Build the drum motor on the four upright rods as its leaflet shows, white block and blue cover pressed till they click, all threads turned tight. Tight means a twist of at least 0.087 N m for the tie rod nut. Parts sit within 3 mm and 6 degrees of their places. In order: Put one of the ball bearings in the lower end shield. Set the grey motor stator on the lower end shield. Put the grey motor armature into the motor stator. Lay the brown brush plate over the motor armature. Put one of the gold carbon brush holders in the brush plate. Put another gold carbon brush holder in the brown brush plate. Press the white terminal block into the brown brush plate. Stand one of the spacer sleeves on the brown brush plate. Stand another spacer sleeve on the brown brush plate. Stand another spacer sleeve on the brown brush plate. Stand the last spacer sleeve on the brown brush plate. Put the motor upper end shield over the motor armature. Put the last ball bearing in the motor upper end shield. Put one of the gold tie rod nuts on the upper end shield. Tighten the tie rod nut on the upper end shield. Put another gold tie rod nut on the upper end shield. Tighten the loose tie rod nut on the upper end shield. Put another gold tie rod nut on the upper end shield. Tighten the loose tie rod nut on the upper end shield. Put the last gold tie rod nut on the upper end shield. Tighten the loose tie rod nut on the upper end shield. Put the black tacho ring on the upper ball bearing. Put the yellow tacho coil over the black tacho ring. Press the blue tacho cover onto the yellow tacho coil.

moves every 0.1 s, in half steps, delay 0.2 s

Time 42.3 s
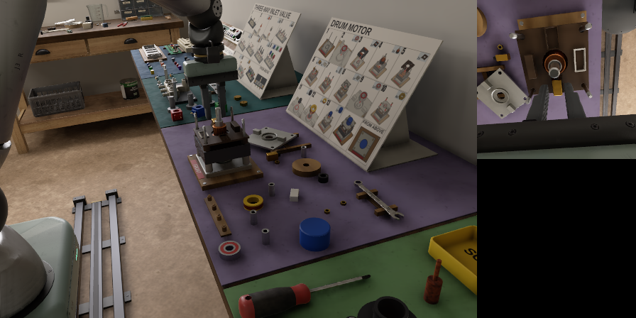C528 R482580461501600495403500477022e432493393

R565506497502596500500
R567528495500598500500
R565534495500598502500
R563548497500596502500
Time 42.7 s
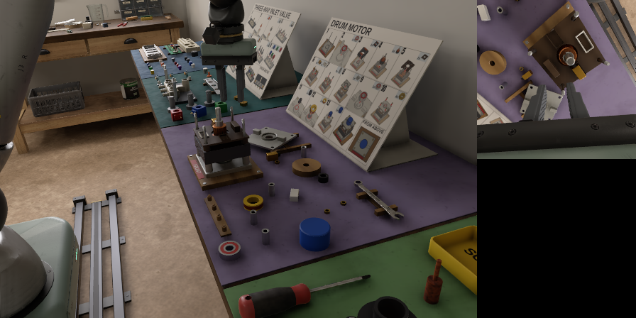C528 R495576460498600497410500543028e438497397

R561564497498590500500
R544574499498566500500
R528578499500542500500
R514570498500524500500
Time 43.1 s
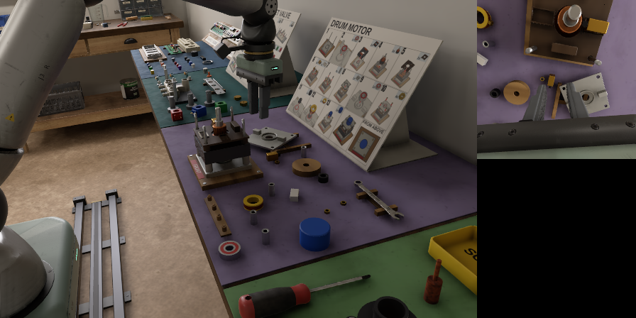C528 R509588459496600498458500591028e446506404

R504554498500510500500
R502530500
hold
hold
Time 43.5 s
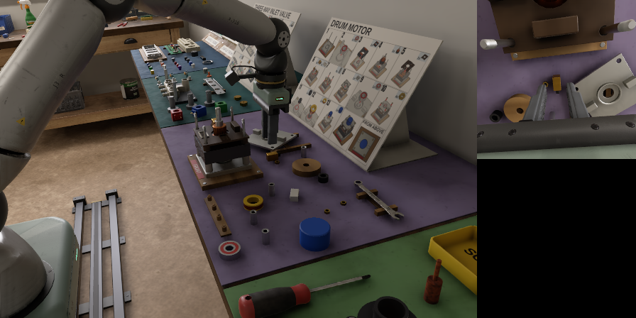C528 R511602459495600498473500596028e450510407

hold
R498518500
R498538500
R500542500
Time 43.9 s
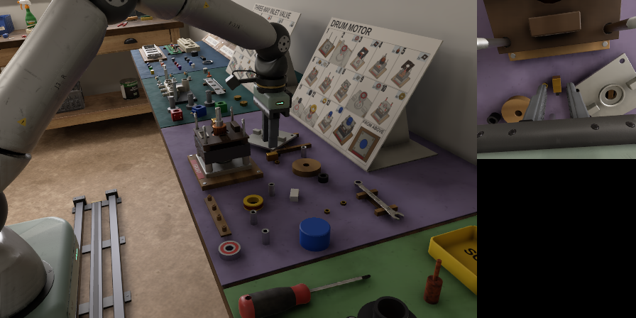C528 R511603459495600498472500596028e450510407

R500534500
R500518500
hold
hold
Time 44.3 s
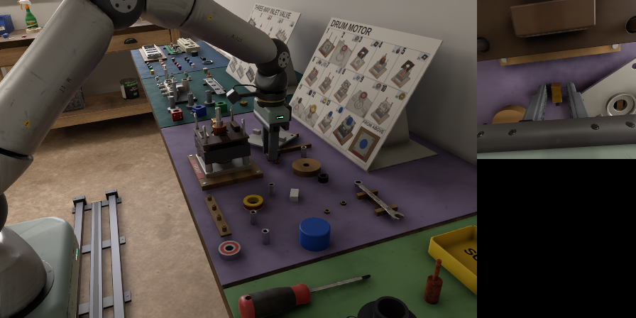C528 R511611459495600498472500596028e452512408

R500500500500500500471
hold
hold
hold
hold
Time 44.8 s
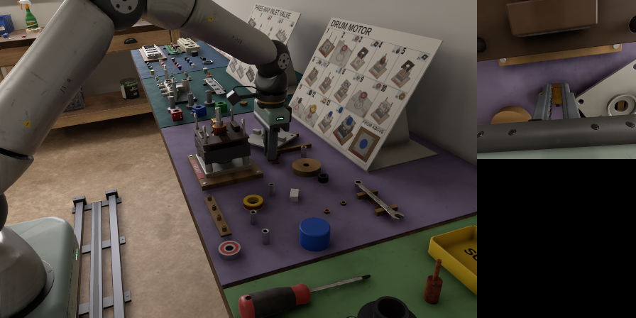C528 R511611459495600498472500596012e452512408

hold
R498476498500498500500
R496448498500492500500
R487420491502474498500
R474406483502452498500
R461406474500430498500
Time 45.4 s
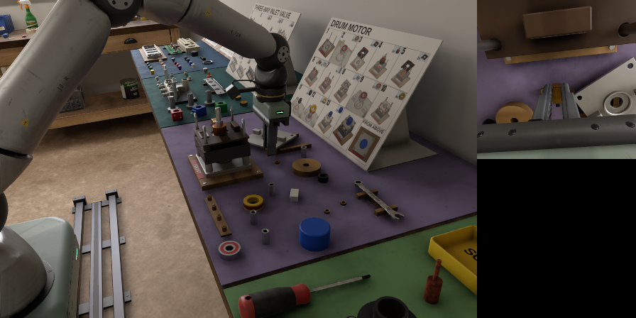C528 R511603458495600498467500594012e448508405

R455416469500416500500
R453422467498412500500
R451424467498410500500
R451434469498410500500
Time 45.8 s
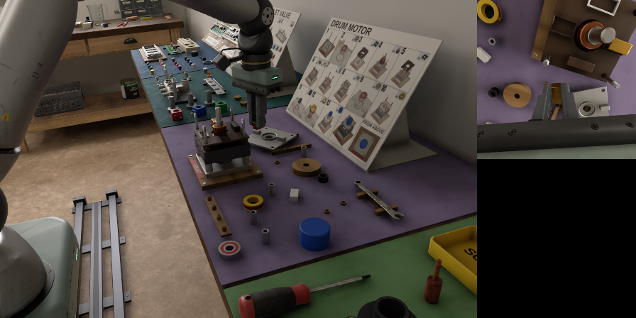C528 R502583452498600498422500563012e438496394

R453448469498410500500
R457480471498418502500
R463514474498430502500
R476542483498452500500
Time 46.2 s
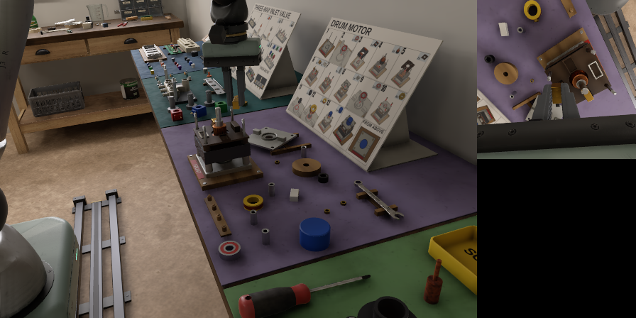C528 R491570445501600496400501500012e428489385

R487556493498476500500
R496556500500492502500
R500544500500498500500
R500522498
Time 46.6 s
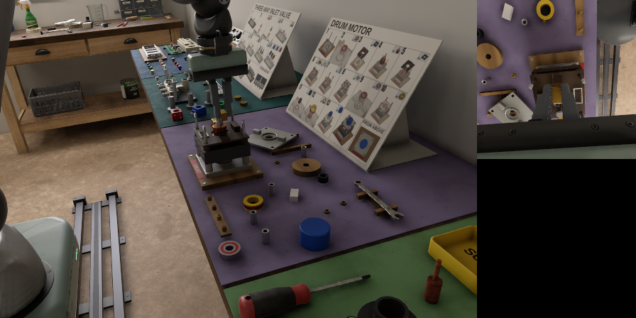C528 R487580442502600495405500470012e428489384

R498506500500500500500
R500500500
hold
hold
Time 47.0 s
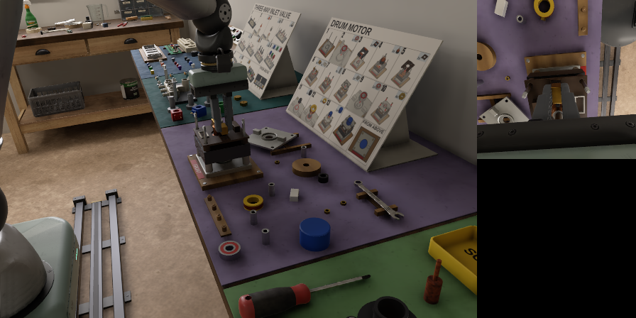C528 R487584442502600495405500469012e429489384

R502508500
R502516500
R500518500
R498514500
R500508500
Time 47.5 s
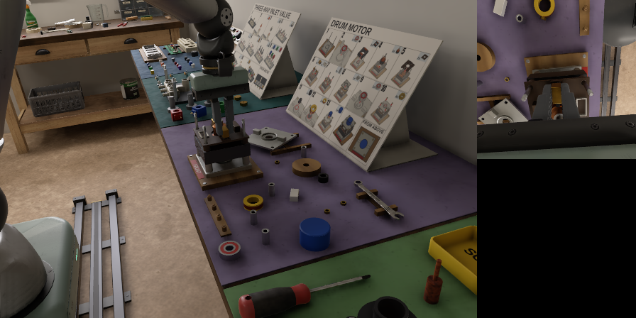C528 R487587442502600495405500469012e430490385

hold
hold
R500502500500500500510
hold
hold
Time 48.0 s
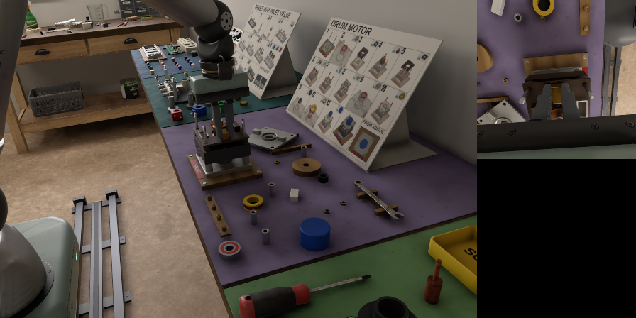C528 R487588442502600495405500469015e431490385

hold
R502474500
R506450497502496502500
R526444481503478508500
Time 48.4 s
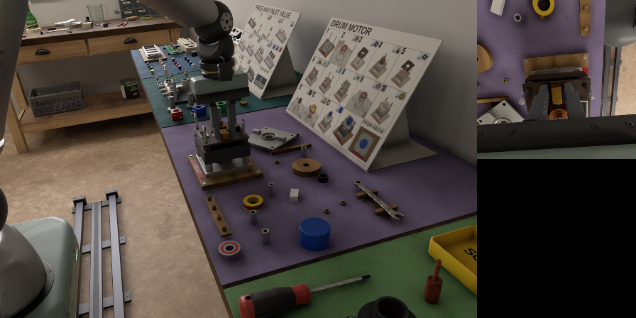C528 R487586442502600495405500469022e430490385

R552458463506460517500
R567500455510450523500
R572540451512446523521
R574560452514444522500
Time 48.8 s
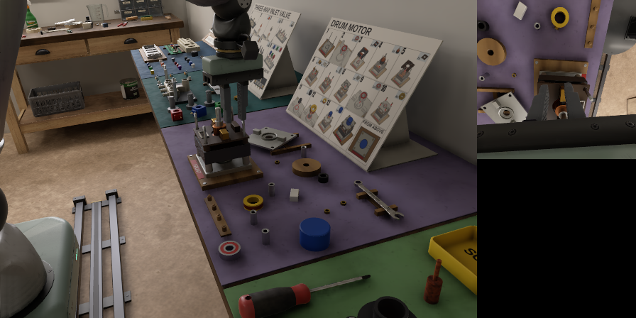C528 R497578436491600499417492446022e436491381

R567558453516448520500
R552546463515460514500
R535532476509472509500
R517516488504486504500
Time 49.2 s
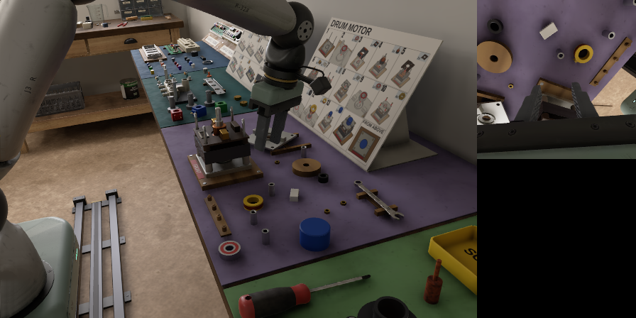C528 R511590426476597504444489418043e454502377

hold
hold
hold
hold
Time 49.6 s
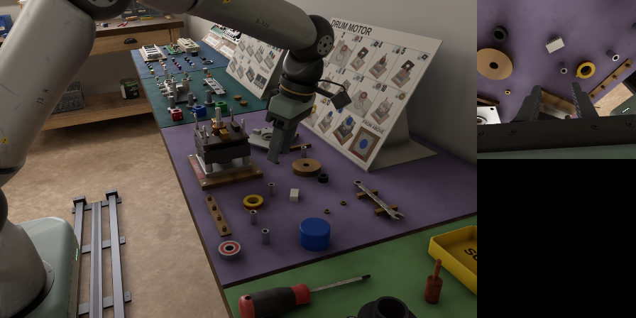C528 R513592424474596504449489414043e457504376

R500502500502500500500
R502508496502498502500
R505516490501496506500e511510509
R509522487503492510500e512514521
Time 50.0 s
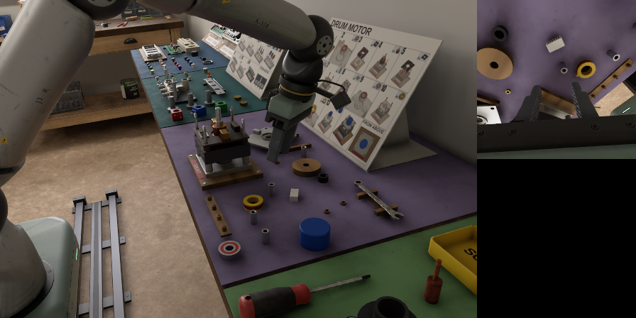C528 R513593424473596504450490414043e458505376

R512526485505490511500e515518528
R514530481505490511500e515522532
R516528480507488511500e514526538
R520526482509486509500e514526542
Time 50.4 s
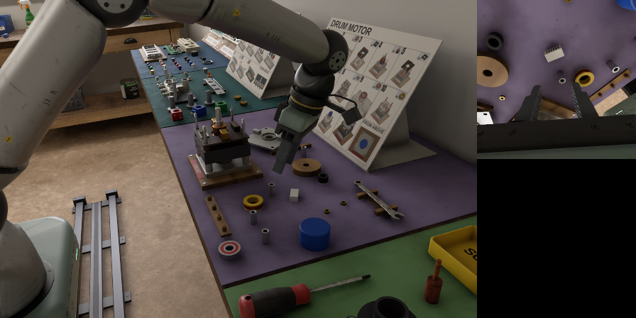C528 R516599420465594505457489411043e461509381

R524520484510486505500e511526543
R524514486508486503500e507524543
R523510488508484501500e505524543
R523504492508484497500e502520540
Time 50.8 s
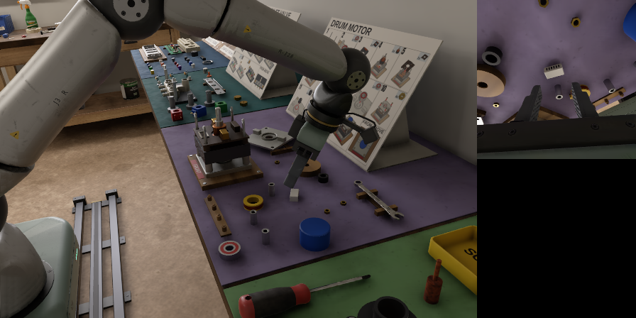C528 R521603417460591507467493406043e464515391

R519500496506486497500e498518534
R514496500504488496500e499514528
R512496501504492496500e498510520
R506498501502496498500e499504510
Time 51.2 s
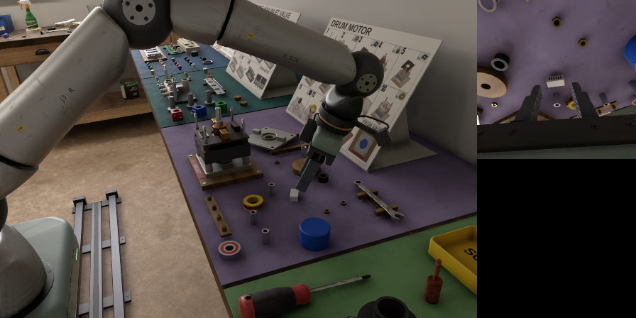C528 R525603416461592508477499403043e464519398

R502502498500498500500e500502504
hold
R500500500
hold
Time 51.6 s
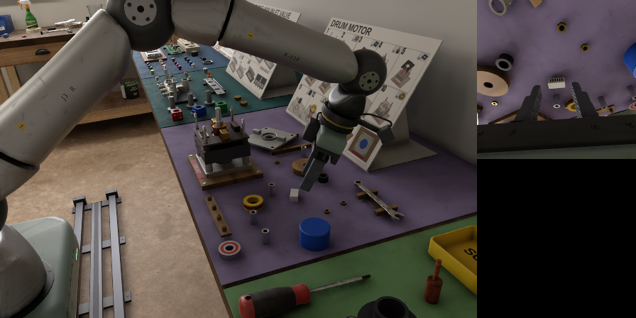C528 R526603416462592508480500402043e464519400

R498504500
R490520503
R483532504500498500500
R483534504
R488530503
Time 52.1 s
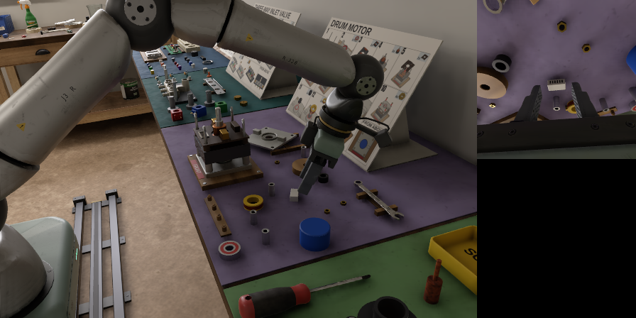C528 R524607416462592508480500402043e463519400

R494518501
hold
R500500500
R500500500500500500460
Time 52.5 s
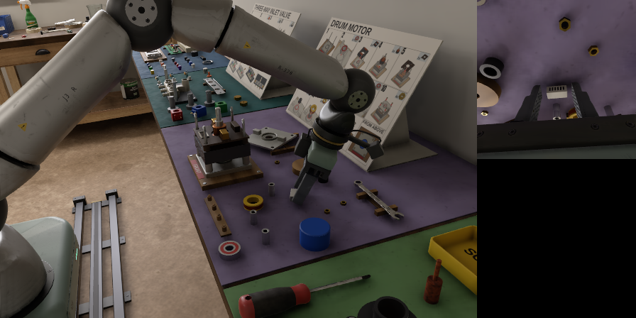C528 R522611417462592507481500402043e463520401

R500500500500500500460
R500500500500500500471
hold
hold
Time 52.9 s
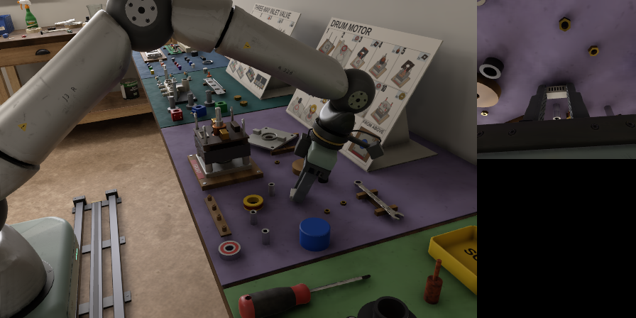C528 R522611417462592507480500402028e463520401

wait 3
R498472502500500498500
R493444505503498492500
R474428517507494477500
R456424531511490459500e385396487
R437430543512486441500
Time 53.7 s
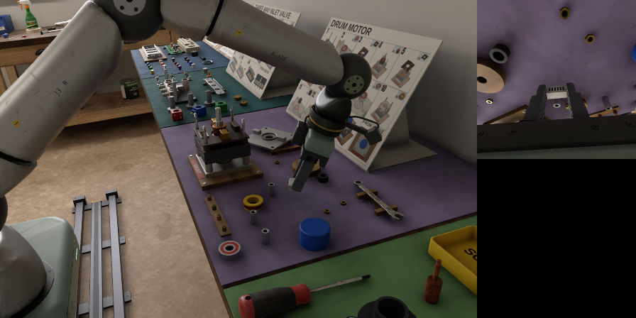C528 R520601418469595509483504402028e456510399

R430444551514484431500
R426450552510482429500
R428450549508484430500
R446460538506488446500
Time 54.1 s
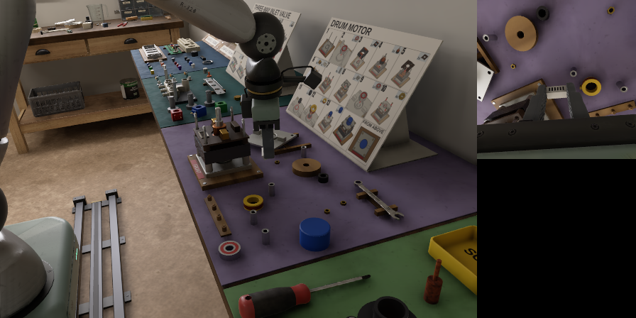C528 R505588429516597517500517402028e422488389

R465474524504492464500
R478482520501494474500
R476480518501496474500
R474480517501496474500
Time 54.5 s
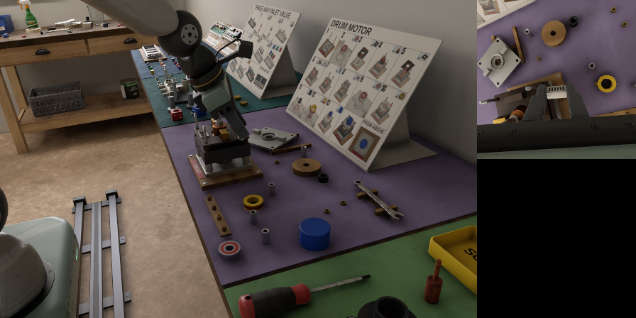C528 R496581435545587522514518403028e407482378

R472482517501494474500
R472482517499496474500
R474480519499496474500
R476478519499496474500
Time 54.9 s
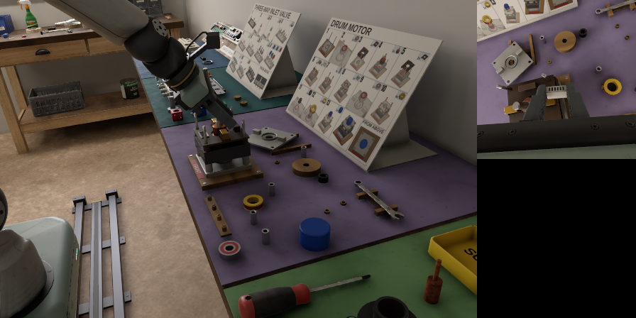C528 R489577439560576524521515403028e402481371

R474478519501496474500
R474476519501496474500
R465484522498496466500
R450498531497496453500
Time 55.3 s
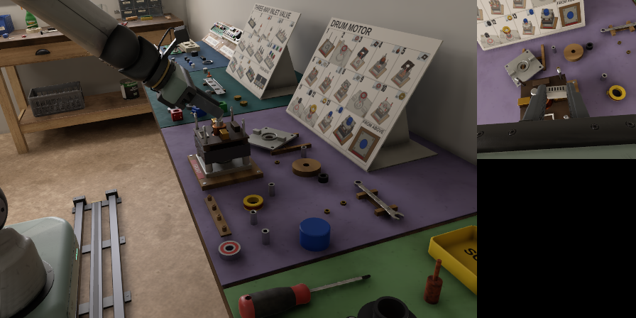C528 R483572444573563527526510404028e400481367

R452518531499496456500
R474540519501498474500
R491554507499500490500e496514578
R498552502
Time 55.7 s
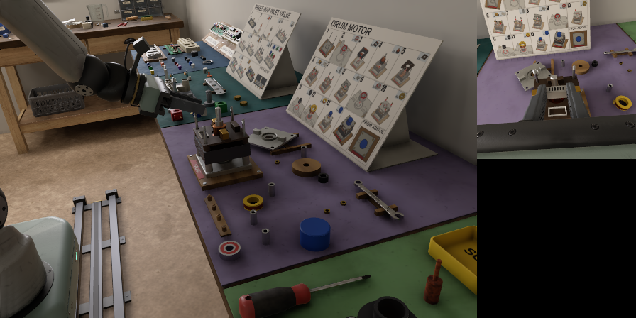C528 R475575449587540528530501405028e400482380

R498536500
R502516498
hold
hold
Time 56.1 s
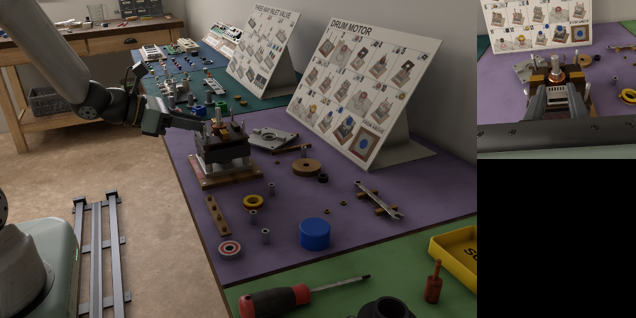C528 R474583449588539527530500405028e399484390

R500510500
R500520498
R500516500
hold
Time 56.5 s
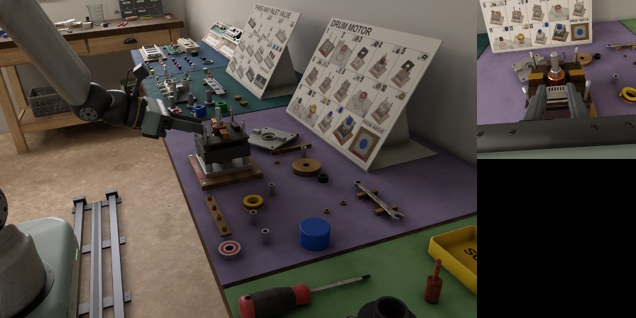C528 R475585449588539527530500405028e399485392

hold
R500512500
R500520500
R500528500
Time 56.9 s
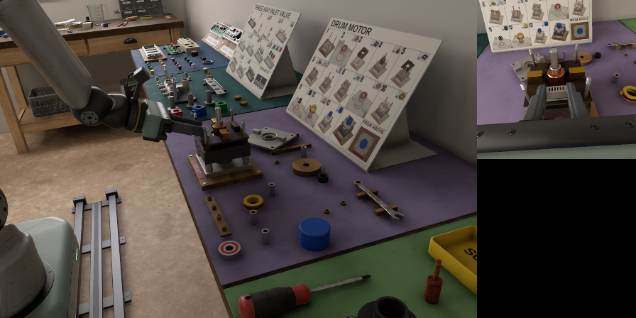C528 R475586449588538528530500405028e399486394

R500532500
R500534500
hold
hold
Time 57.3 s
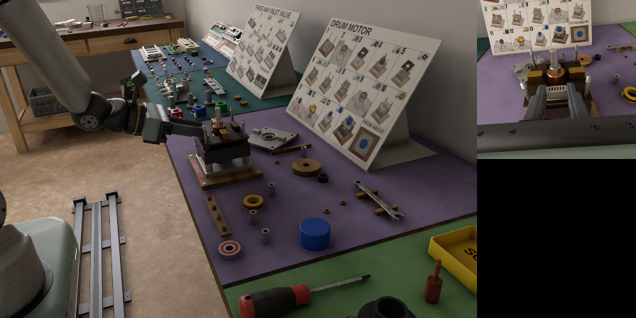C528 R475586449590534528530500404028e399486397

R500518500
R500504500495498511510
R500502500
hold
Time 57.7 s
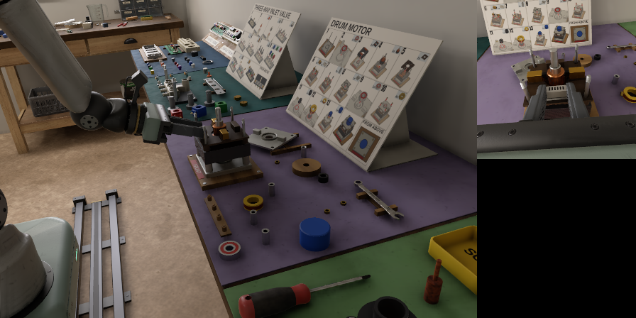C528 R475586449589537528530500405031e400486394

hold
hold
hold
R500470500
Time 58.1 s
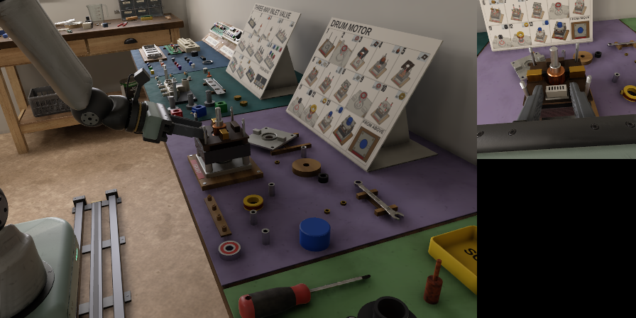C528 R475586449588539528530500405038e400486393

R500440496502500502500
R508428479507504511500
R520436462512510523488
R533480433520520542500
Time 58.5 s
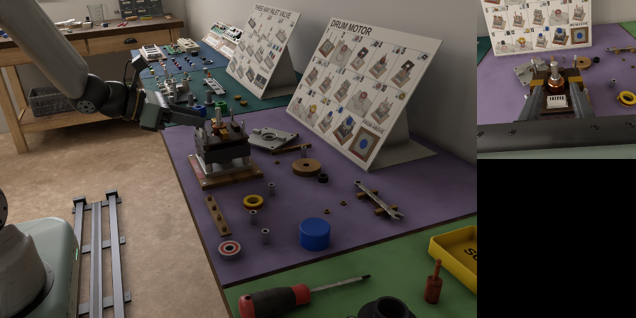C528 R475576447587542528529503404038e400482379

R544530410524526555500
R544546414520528553500
R535542423517528546500
R529538433514526542500e513500491
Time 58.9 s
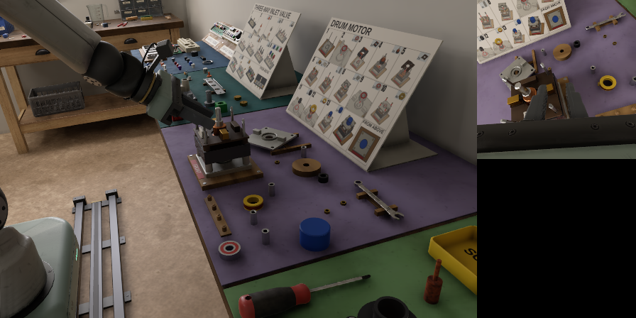C528 R484578430571567522507524403026e400481362

R527532441510524535500
R522528450507522531500
R519526452505522529500
R521524452505522527500
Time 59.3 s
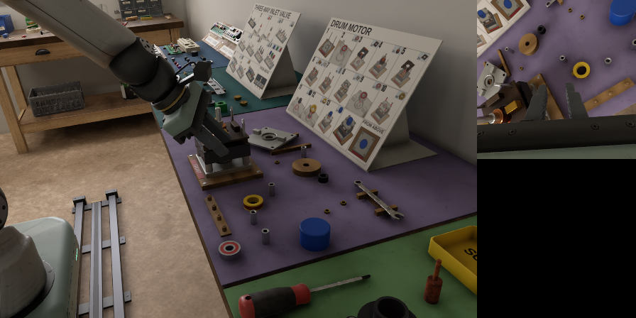C528 R490585417554582517481531407026e403481362

R521524452503522526500
R520524450503522526500
R521524452503524526500e521508569
R522526450501526528500
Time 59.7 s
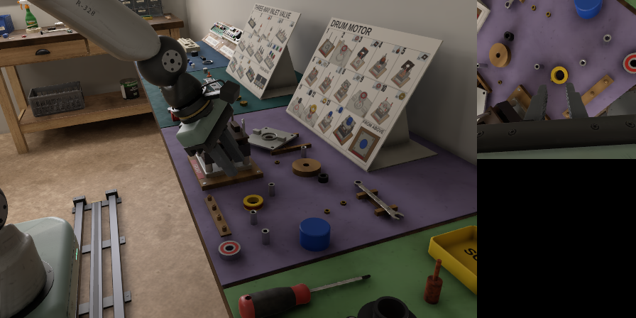C528 R494590406539591512459528413026e405482373

R527534437500532536500
R535540417497544544500
R535538419495542542500
R525528440495532530500e580546557
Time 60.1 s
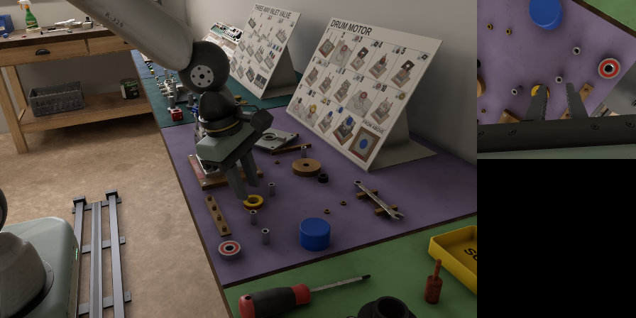C528 R501597391515599504432513428026e418487391

R512514465494518515500e547530533
R505506489497506506500
hold
hold
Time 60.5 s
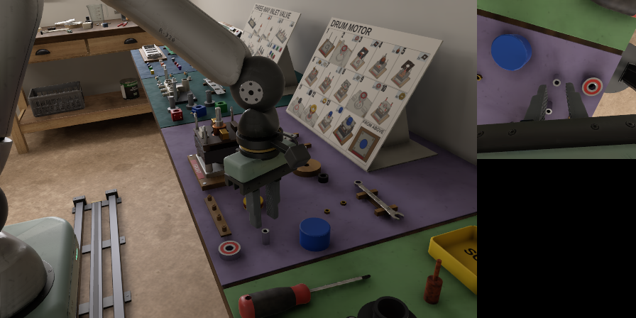C528 R504601383500600500421500439026e430494398

R500516500498520500500
R500534500500536500500
R502542500500526500500
R500536498500508500473
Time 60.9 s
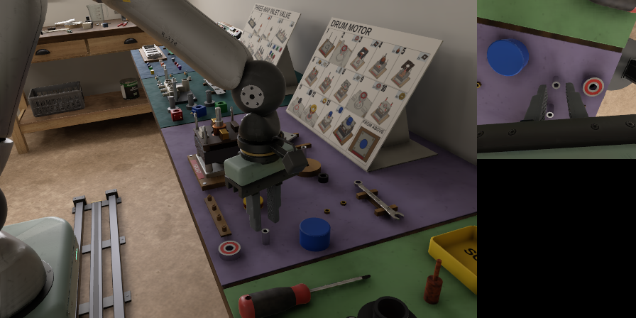C528 R504605383500600500413500450026e432495401

R500520500
R500506500
hold
hold
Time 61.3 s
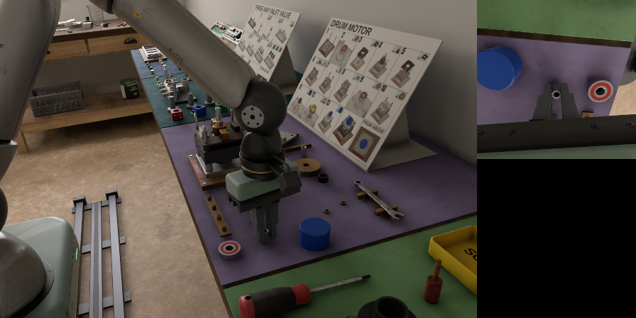C528 R504610383500600500412500453011e434497402

hold
R498480514e483496506
R497458530
R494446560
R491444585
R487444601e452492519
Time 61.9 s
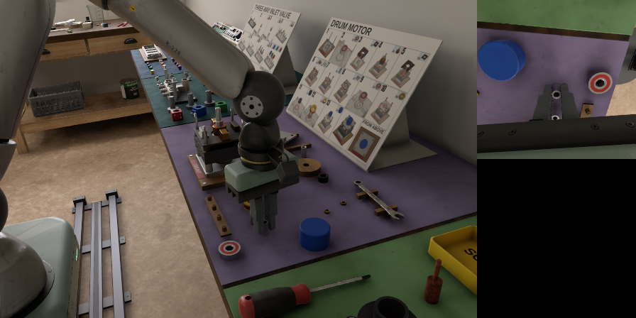C528 R504604387500600500412500453011e428495403

R487444601e457496522
R487444603e464498518
R487444601
R489444601
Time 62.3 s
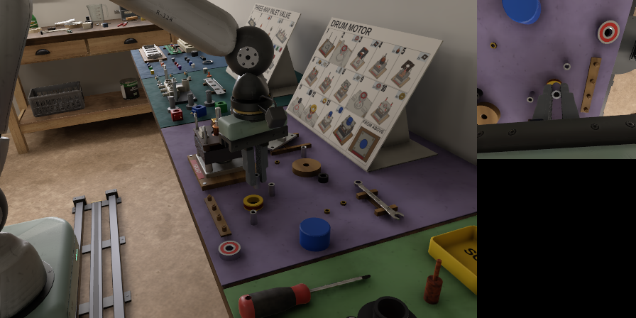C528 R501591409500600500412500453011e419494406

R489444601
R487446599e485512529
R488450593
R492476570
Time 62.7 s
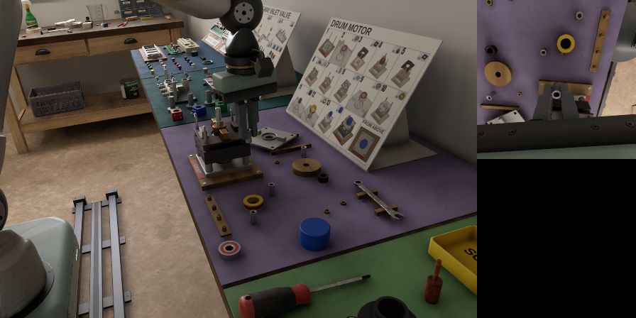C528 R499578432500600500412500453011e414495411

R495502542
R498510518
hold
hold
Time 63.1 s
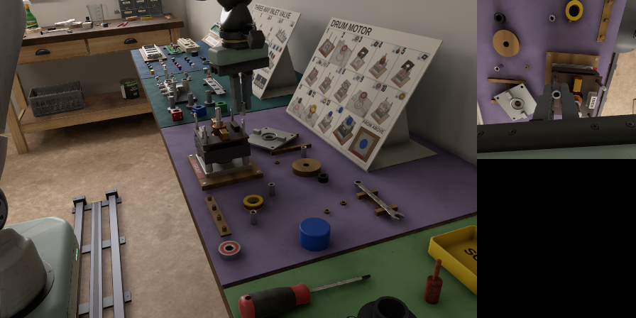C528 R497575445500600500412500453011e414497415

hold
hold
R502510500
R502520500
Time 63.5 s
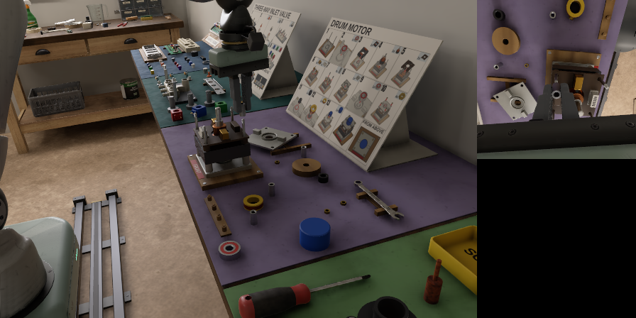C528 R497575445500600500412500453011e414497415

R500522500
R498520500
R500512500
hold
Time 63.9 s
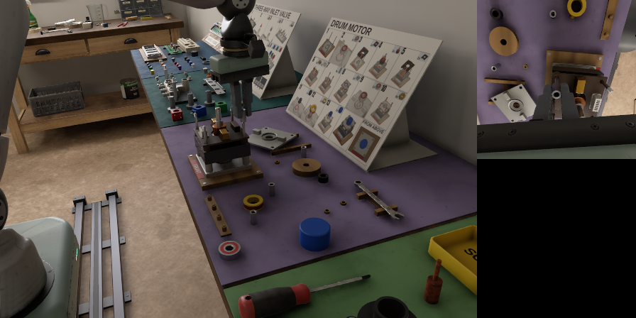C528 R497579445500600500412500453011e415498416

hold
R500518500
R500536500e502512516
R500536500
